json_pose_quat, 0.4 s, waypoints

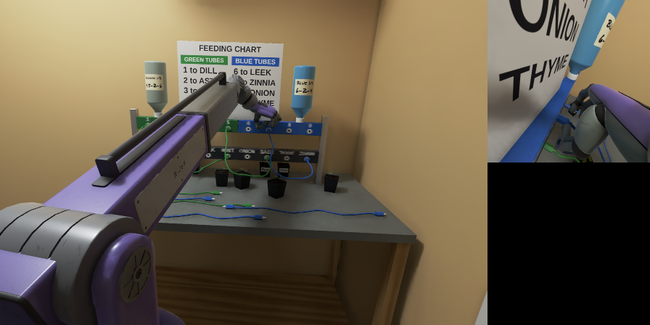R 902 64 242, 37 -1 -93, 40 -90 17, 8, tips 17 27 104, 18 68 105, 7 33 80, -9 30 75, -18 31 67. Base. Camera -89 -281 402, 87 40 -28, 42 -91 3
{"arm": {"position": [0.902, 0.064, 0.242], "rotation": [0.047, 0.958, 0.215, 0.182], "gripper": 0.008, "thumb": [0.017, 0.027, 0.104], "index": [0.018, 0.068, 0.105], "middle": [0.007, 0.033, 0.080], "ring": [-0.009, 0.030, 0.075], "little": [-0.018, 0.031, 0.067]}, "base": [0.000, 0.000, 0.000]}

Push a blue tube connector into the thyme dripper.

{"arm": {"position": [0.891, 0.057, 0.251], "rotation": [0.050, 0.961, 0.201, 0.181], "thumb": [0.018, 0.028, 0.104], "middle": [0.007, 0.035, 0.084], "ring": [-0.009, 0.031, 0.078], "little": [-0.018, 0.032, 0.070]}}
